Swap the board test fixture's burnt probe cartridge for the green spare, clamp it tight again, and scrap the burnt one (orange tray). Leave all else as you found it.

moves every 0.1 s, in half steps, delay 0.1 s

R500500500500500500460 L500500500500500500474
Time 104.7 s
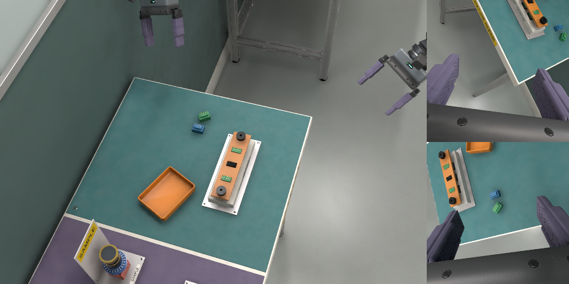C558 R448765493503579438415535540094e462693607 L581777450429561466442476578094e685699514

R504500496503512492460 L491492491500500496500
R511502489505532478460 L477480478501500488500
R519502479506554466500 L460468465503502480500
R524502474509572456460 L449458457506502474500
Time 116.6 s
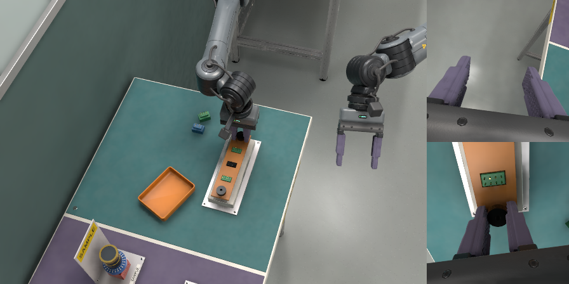C558 R497811447500600500401500516025e495748526 L563773399489566425401500514068e648731485

R500500500500466500500e500500500
R500500500500486500500
R500500500500504500500
R500500500500546500500
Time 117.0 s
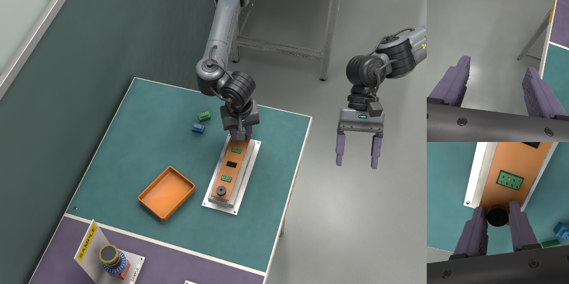C558 R497811447500600500402500481035e495748526 L563773399489566425401500514068e648731485

R500500500500586500500
R500500500500604500500
R500500500500608500500
R500500500500608500500
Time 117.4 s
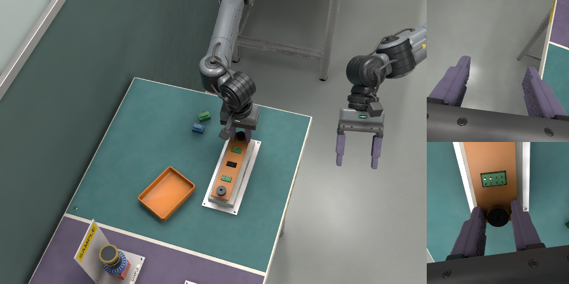C558 R497811447500600500406500535035e498749529 L563773399489566425401500514068e648731485

R500500500500606502500
R500500500500606502500
R500500500498606502500
R500500500498606500500
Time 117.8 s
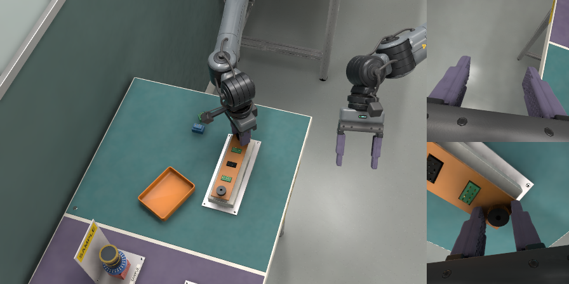C558 R497811447500600501462499593035e501751534 L563773399489566425401500514068e648731485

R500500502500606500500
R500500500500606500500
R500500500500606500500
R500500500500606500500
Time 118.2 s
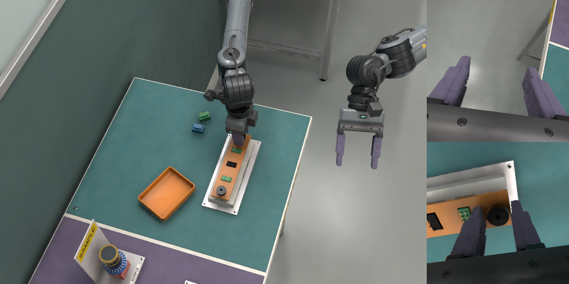C558 R497811447500600500542500591035e502752537 L563773399489566425401500514068e647731485

R500500500500604502500
R500500500500606502500
R498500500500606500500
R500500498500606500500
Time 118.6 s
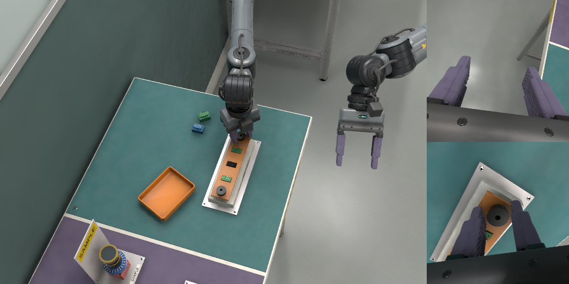C558 R497811447500600500595500531035e502752537 L563773399489566425401500514068e648731485

R500500498500606500500
R500500500500606500500
R500500500500606500500e507494478
R500500500500606500500
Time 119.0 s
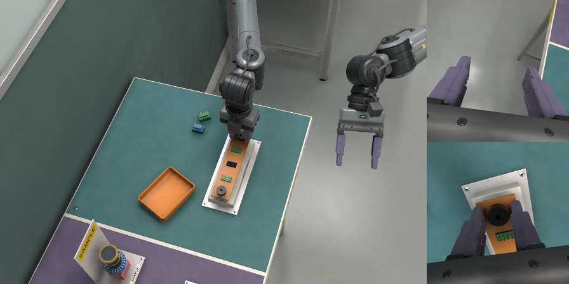C558 R496811447500600500587500451035e503751535 L563773399489566425401500514068e648731485

R500500500500606500500
R500500500500606500500
R500500500500606500500
R500500500502606500500
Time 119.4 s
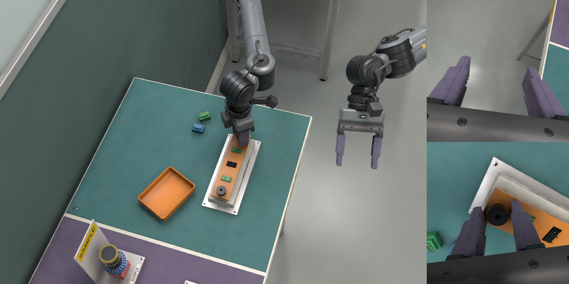C558 R496811447500600500534500406035e505749530 L563773399489566425401500514068e648731485

R500500500502606500500e509492481
R500500500500604500500e502498494
R500500502500606500500e498502502
R500500500500606500500e500500498
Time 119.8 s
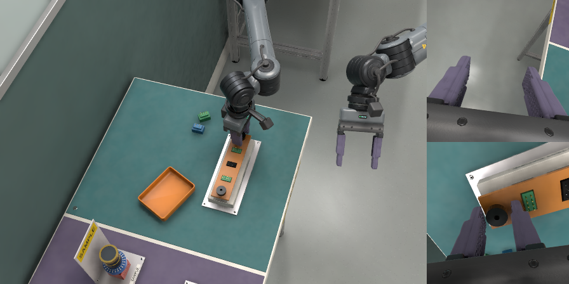C558 R496811447500600500445500416035e507748526 L563773399489566425401500514068e648731485

R500500500500606500500e502496496
R502500500500608500500e500498500
R500500500500602500480e498500502
R500500500500568500500
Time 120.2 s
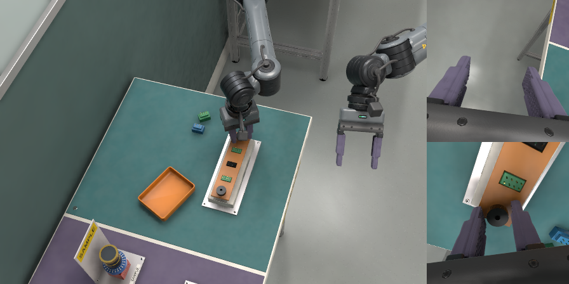C558 R497811447500600500401500483035e508748525 L563773399489566425401500514068e648731485

R500500500500534500500e498500500
hold
hold
hold
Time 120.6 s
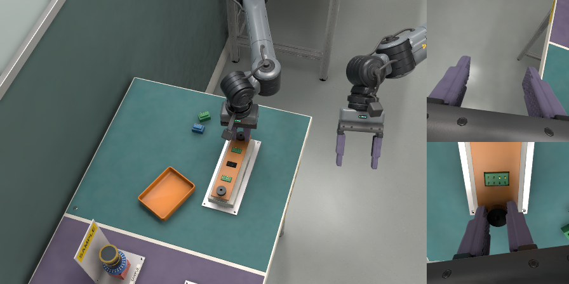C558 R497811447500600500401500517025e507748525 L563773399489566425401500514068e648731485

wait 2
R500500500500456500500
R500500500500410500500
R500500500500394500500
R498500500500392500500
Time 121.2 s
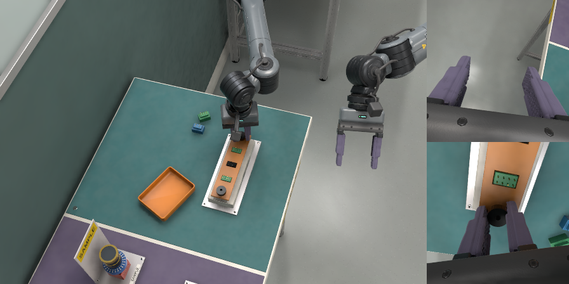C558 R497811447500600500401500484024e506749528 L563773399489566425401500514068e648731485

R498500500500390500500
R498500500500392502500
R498500500500392502500
R498500500500392500500
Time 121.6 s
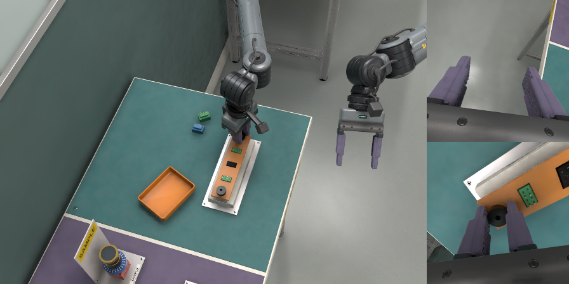C558 R497811447500600500445500417024e503751533 L563773399489566425401500514068e648731485

R498500500500392500500
R498500500500392500500
R498500500500392500500
R498500498500390500500
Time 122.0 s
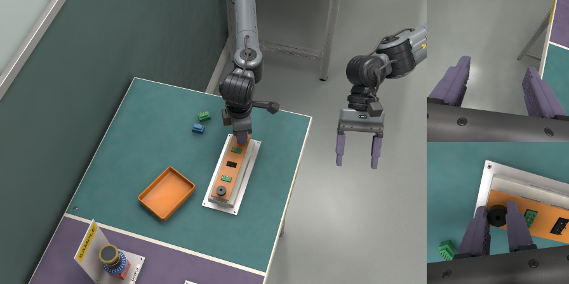C558 R497811447500600500523500403024e503752536 L563773399489566425401500514068e648731485

R498500498500392500500
R498500498498392500500
R498500498498392500500
R498500498500392500500
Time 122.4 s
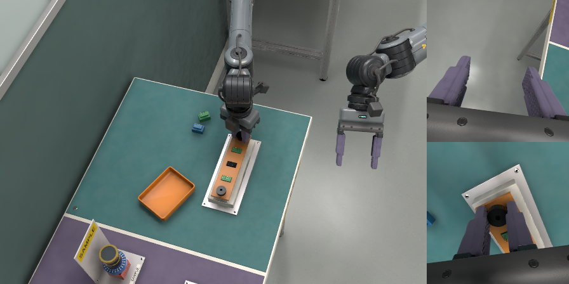C558 R497811447500600500587500451024e502752537 L563773399489566425401500514068e648731485

R498500498500390500500
R500500498500390500500
R500500498500392500500
R500500498500392500500
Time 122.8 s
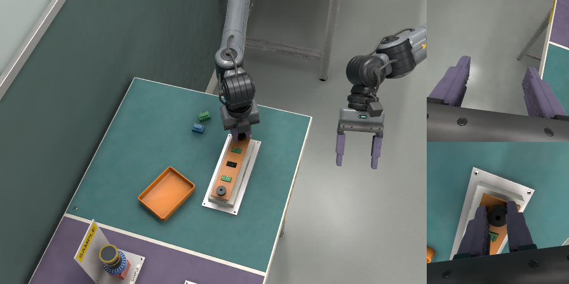C558 R497811447500600500595500531024e501751536 L563773399489566425401500514068e648731485

R500500498500392500500e490492475
R500500498500392500500
R500500498500392500500
R500500498500392500500
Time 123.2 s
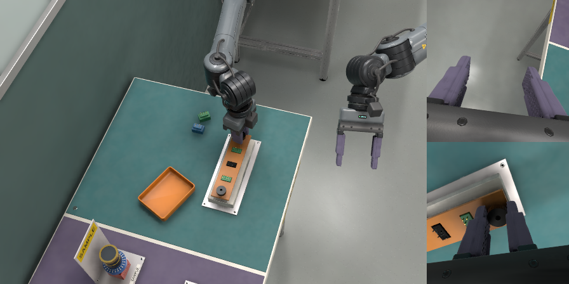C558 R496811447500600500542500591024e499750531 L563773399489566425401500514068e648731485

R500500498502392500500
R500500500502392500500e487490481
R500500500500392500500e496496496
R500500500500392500500e498498496
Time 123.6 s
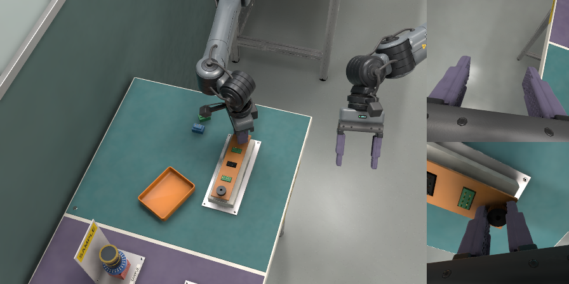C558 R496811447500600500462500593024e496748527 L563773399489566425401500514068e648731485

R500500500500394500500e500500496
R500500500500394502500e500498500
R500500500500392500500e500500500
R500500500500398500510e502500502
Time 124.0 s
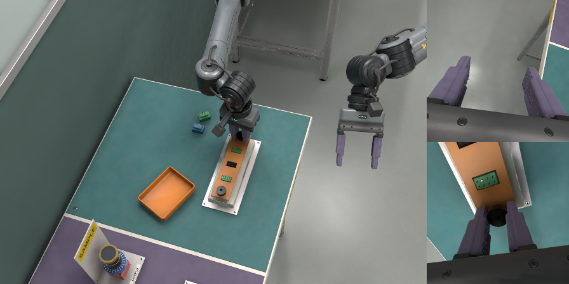C558 R497811447500600500406500535024e496748526 L563773399489566425401500514068e648731485

R500500500500430500500
R500500500500466500500e500500500
R500500500500488500500
R500500500500504500500
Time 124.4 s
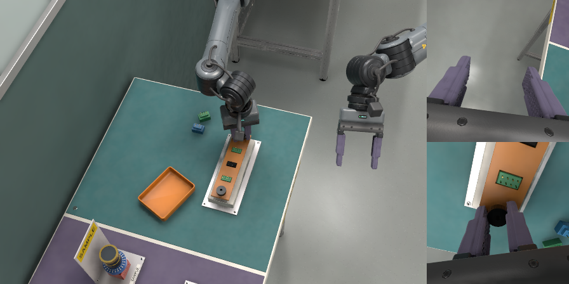C558 R497811447500600500401500484024e496748526 L563773399489566425401500514068e648731485

R500498500500546500500
R500500500500586500500
R500502502500604500500
R500500500500608502500
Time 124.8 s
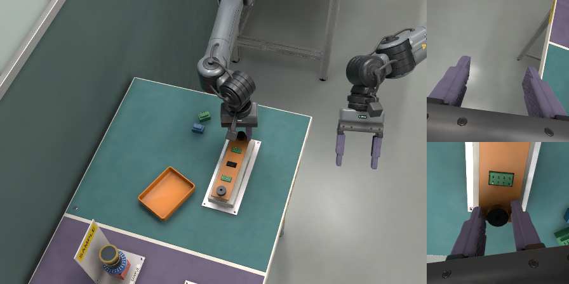C558 R497811447500600500401500515034e498749528 L563773399489566425401500514068e647731485

R500500500500606502500
R500500500498606500500
R500500500498606500500
R500500500500606500500
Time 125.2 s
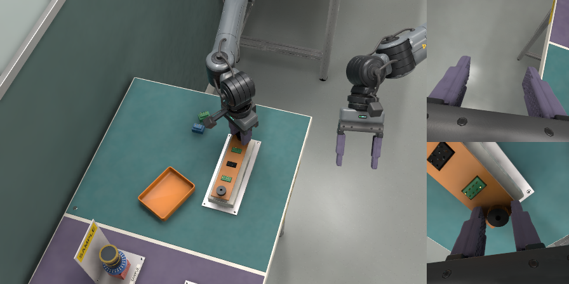C558 R496811447500600500444500583034e501751533 L563773399489566425401500514068e648731485

R500500500500606500500
R500500500500606502500
R500500500500606502500
R500500500500606500500
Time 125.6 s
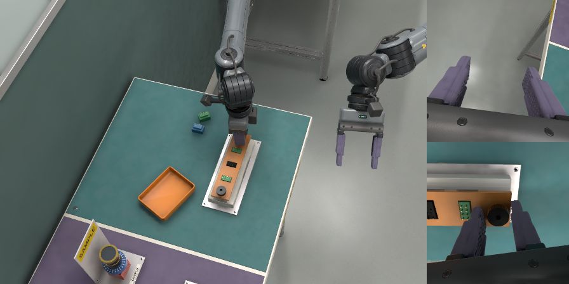C558 R497811447500600500522500597034e502751536 L563773399489566425401500514068e648731485

R500500500500606500500
R500500500500606500500
R500500500500606500500
R500500500500606500500
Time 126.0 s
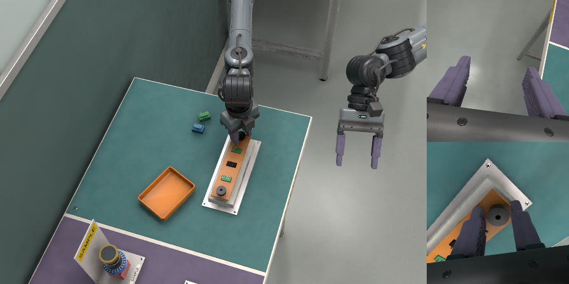C558 R496811447500600500587500550034e502752537 L563773399489566425401500514068e648731485

R500500500500606500500
R500500500500606500500
R500500500500606500500
R500500498500606502500
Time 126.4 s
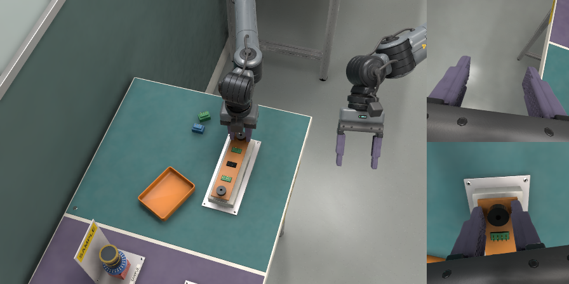C558 R496811447500600500595500470034e503751536 L563773399489566425401500514068e648731485

R500500498500606502500e506492474
R500500500500606500500
R502498500500606500500
R500500500500606500500
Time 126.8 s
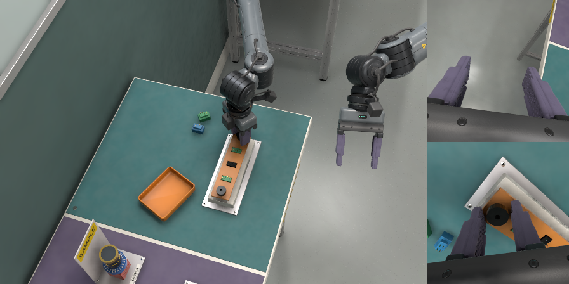C558 R497811446500600499543500410034e504750531 L563773399489566425401500514068e648731485

R498500500500606500500
R500500500500606500500e507494480
R500500500500606500500e500498494
R500502502502606500500e498498498
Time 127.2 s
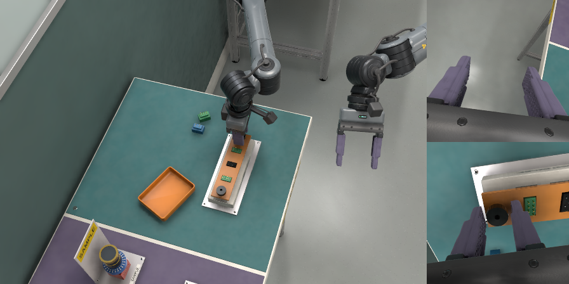C558 R497811446500600499463499407034e507748526 L563773399489566425401500514068e648731485

R500500502500606500500e500498498
R500498498500606500500e500500498
R500500500500608500500e498500500
R498500500500600500480e500502502
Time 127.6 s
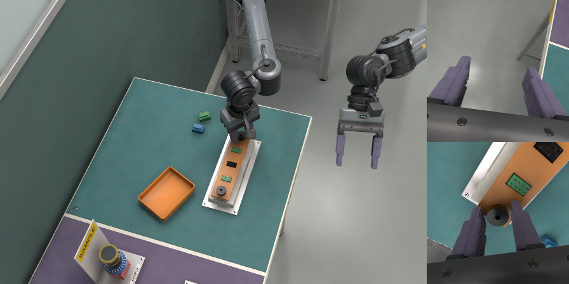C558 R497811447500600500407500463034e507748525 L563773399489566425401500514068e648731485

R500500500500568500500
R500500500500534500500e500500502
R500500498500514500500
hold
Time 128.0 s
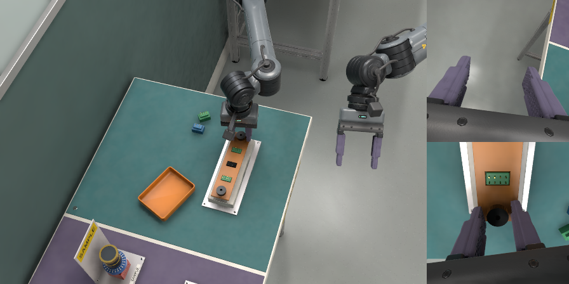C558 R497811446500600500401500515034e507748525 L563773399489566425401500514068e648731485

hold
hold
hold
hold
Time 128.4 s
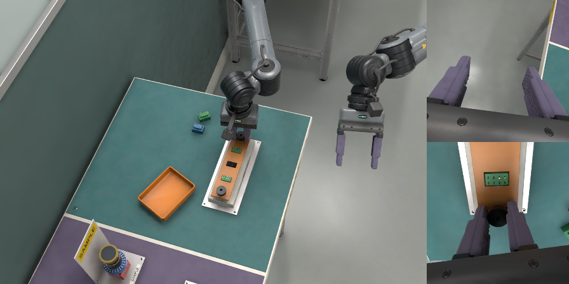C558 R497811446500600500402500517025e507748525 L563773399489566425401500514068e648731485

hold
R500500500500454500500
R500500500500408500500
R500500502500394500500
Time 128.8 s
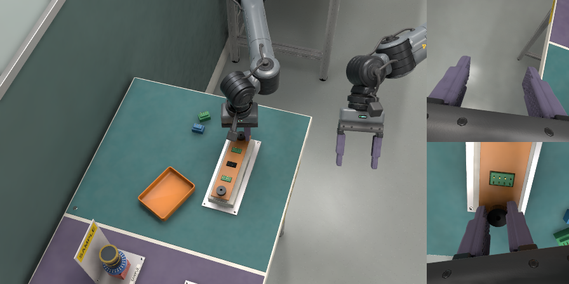C558 R497811446500600500400500493025e506748526 L563773399489566425401500514068e648731485

R498500502500392500500
R498500500500392500500
R498500500500392500500
R498500500500392500500
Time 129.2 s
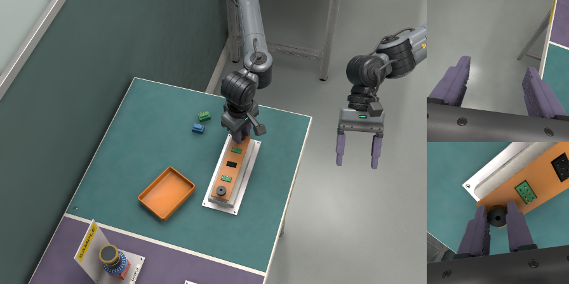C558 R497811447500600500436500423025e504750532 L563773399489566425401500514068e648731485

R498500500500392500500
R498500500500390500500
R498500500500392500500
R498500500500392500500
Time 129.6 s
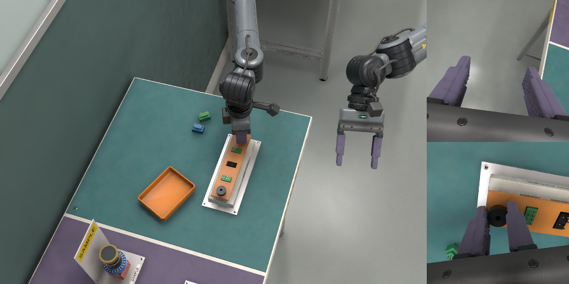C558 R497811447500600500514500401025e503751536 L563773399489566425401500514068e647731485

R498500498500392500500
R498500498500392500500
R498498498500392500500
R498498498500392500500
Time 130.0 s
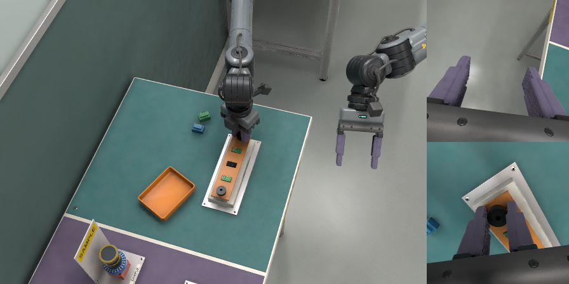C558 R497811447500600500582500442025e502752537 L563773399489566425401500514068e647731485

R498498498500392500500
R498498498500392500500
R500498498500390502500
R500498498500390502500
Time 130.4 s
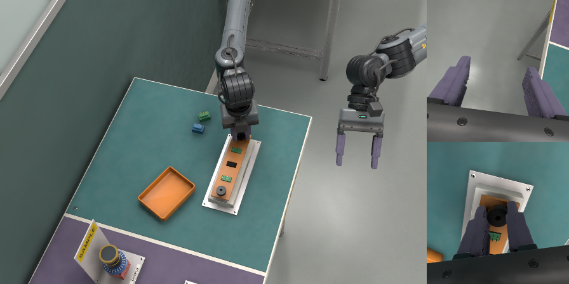C558 R497811447500600500598500521025e502751536 L563773399489566425401500514068e648731485

R500498498500392500500
R500498498500394500500
R500498498500394500500
R500498498500394500500e486490471
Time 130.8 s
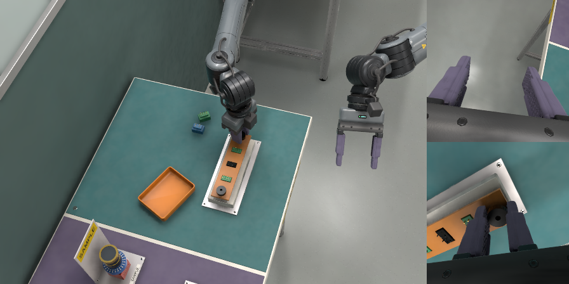C558 R496811447500600500551500586025e500750533 L563773399489566425401500514068e648731485

R500498498500394500500
R500498498500394500500
R502498500500392500500e489494483
R502498500500392500500e498500498
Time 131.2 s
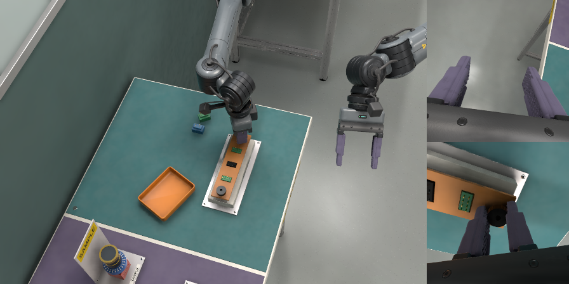C558 R496811447500600500471500596025e497748527 L563773399489566425401500514068e648731485

R500498500500394500500e502502502
R500498500500394500500e500500498
R500498500500394500500e500500498
R500498500500394500500e502502500
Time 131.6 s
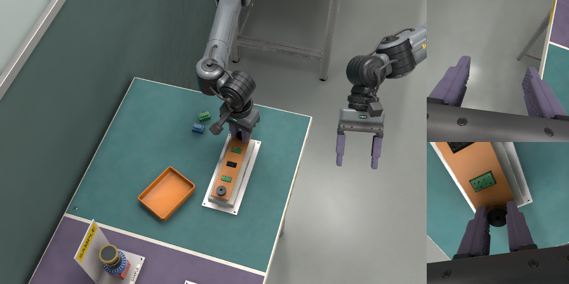C558 R496811447500600500410500544025e496748526 L563773399489566425401500514068e648731485

R500498500500400500510e504502502
R500498502500430500500
R500498502500466500500e502500502
R500498502500488500500
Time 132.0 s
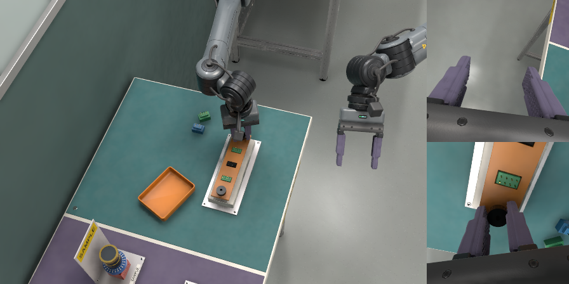C558 R497811447500600500401500484025e496748526 L563773399489566425401500514068e648731485

R500498500500504500500
R500500500500546500500
R500502500500588500500
R500502502500604500500
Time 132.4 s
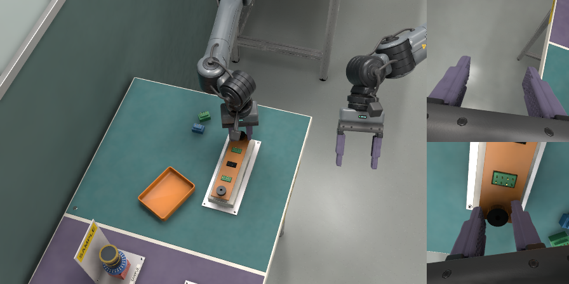C558 R496810446500600500400500496035e497748527 L563773399489566425401500514068e647731485

R500500500500606500500
R500500500500606500500
R500500500500606500500
R500500500500606502500
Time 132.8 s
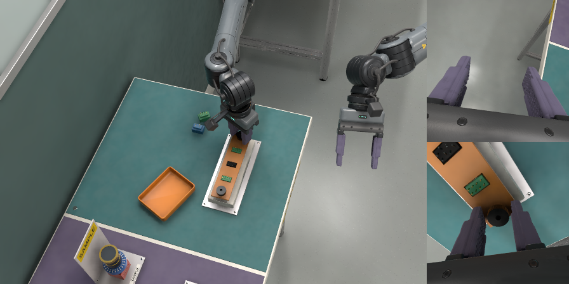C558 R496810447500600500435500576035e500750532 L563773399489566425401500514068e647731485

R500498500500606502500
R500500500500606500500
R500500500498606500500
R500500500500606502500
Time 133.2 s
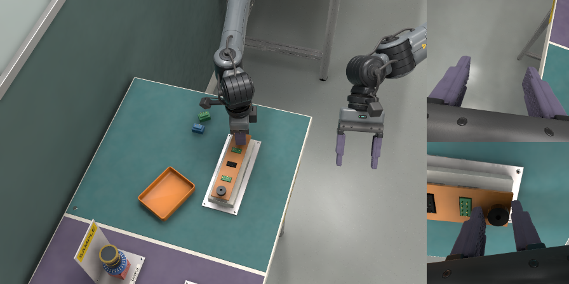C558 R497810447501600500512500599035e502751535 L563773399489566425401500514068e647731485

R500500500500606502500
R500500500500606500500
R500500500500606500500
R500500500500606500500
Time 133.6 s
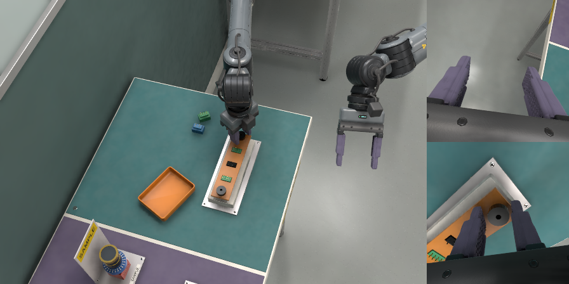C558 R497810447500600500581500559035e502751537 L563773399489566425401500514068e647731485

R500500500500606500500
R500500500500606500500
R500500500500606500500
R500500500500606500500
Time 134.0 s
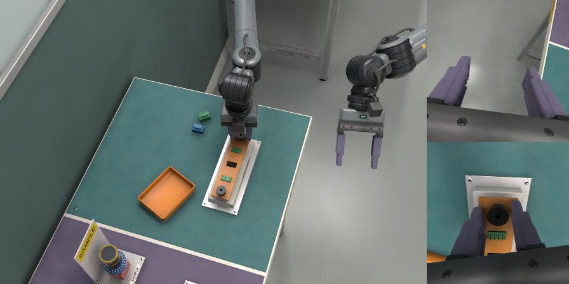C558 R497810447500600500598500480035e503751536 L563773399489566425401500514068e648731485

R500500500500606500500
R500500498500606500500
R500500498502606500500e506492470
R500500500502606500500
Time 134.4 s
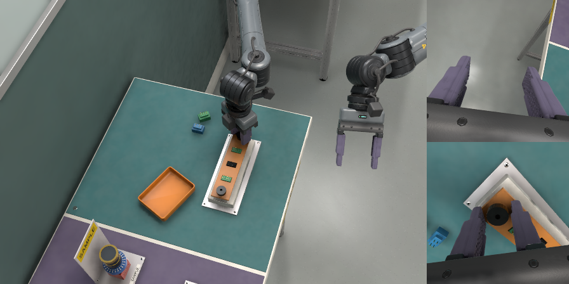C558 R496811447500600500552500415035e504750533 L563773399489566425401500514068e648731485

R500498500500606502500
R500500500500606502500
R500500500500606500500e511492479
R500500500500606500500e503496492
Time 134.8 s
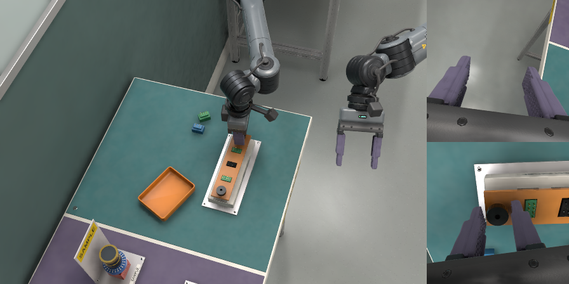C558 R497810447500600500473500404035e506748527 L563773399489566425401500514068e648731485

R500500502500606500500e498500498
R500500502500606500500e500498498
R502500500500606500500e500498500
R500500498500606500500e498500502
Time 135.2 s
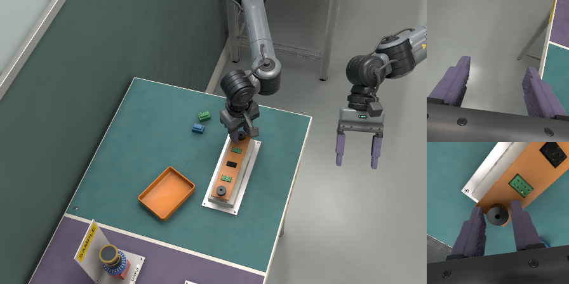C558 R496810447500600500416500445035e506748526 L563773399489566425401500514068e648731485

R500502500500600500479e498502502
R500500500500570500500
R500500500500534500500e500500502
R500500500500512500500
